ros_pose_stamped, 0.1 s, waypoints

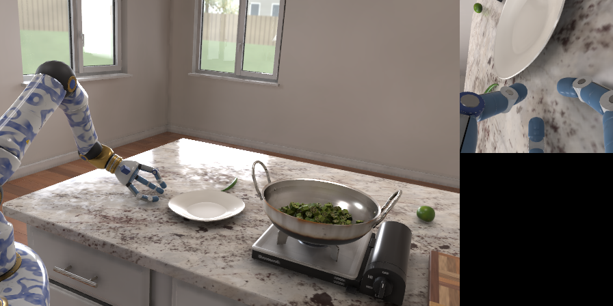R 389 -440 34, -36 -82 -45, 23 38 -89, 40, tips 0 -19 147, 28 16 147, -28 16 147. Camera -829 -222 535, 90 -33 -28, -32 -94 7
pose: {position: {x: 0.3887, y: -0.4395, z: 0.0336}, orientation: {x: -0.199, y: -0.827, z: 0.517, w: 0.092}}
gripper: {position: 0.0398}
thumb: {thumb_x: 0.0000, thumb_y: -0.0194, thumb_z: 0.1469}
index: {index_x: 0.0276, index_y: 0.0164, index_z: 0.1466}
middle: {middle_x: -0.0279, middle_y: 0.0161, middle_z: 0.1466}

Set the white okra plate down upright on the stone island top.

pose: {position: {x: 0.3628, y: -0.4304, z: 0.0339}, orientation: {x: -0.159, y: -0.831, z: 0.527, w: 0.075}}
gripper: {position: 0.0399}
thumb: {thumb_x: 0.0000, thumb_y: -0.0193, thumb_z: 0.1469}
index: {index_x: 0.0275, index_y: 0.0164, index_z: 0.1467}
middle: {middle_x: -0.0277, middle_y: 0.0161, middle_z: 0.1467}
